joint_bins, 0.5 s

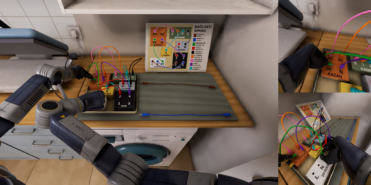R joints -69 60 14 42 -73 -99 139, 501 196 1001, 71 12 -69, 24 -97 9, 2, tips 16 34 124, 16 56 126, 7 45 62, -10 43 56, -22 42 51. L joints 57 69 -79 77 61 -45 61, 659 281 978, 27 -55 -79, -88 -47 3, 0, tips 14 -40 125, 17 -51 125, 7 -44 68, -10 -41 60, -22 -40 55. Torso joints 595. Base. Head 0 48. Camera 112 3 1454, 67 0 -75, 0 -100 0

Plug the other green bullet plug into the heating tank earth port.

130 121 123 129 125 135 118 1 128 128 128 128 128 128 128 128 128 128 128 128 128 128 128 128 128 128 128 128 128 128 0 129 126 127 129 130 127 128 127 126 127 127 126 128 127 127 128 128 128 128 128 128
